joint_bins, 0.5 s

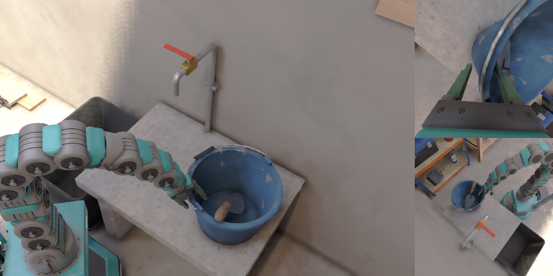R joints -2 0 4 31 -8 11 90, 523 17 165, 42 6 -90, 90 10 43, 56. Torso joints 188. Camera 371 -659 1298, 16 63 -76, 98 -19 5

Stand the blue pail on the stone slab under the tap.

128 128 128 128 128 128 128 52 128
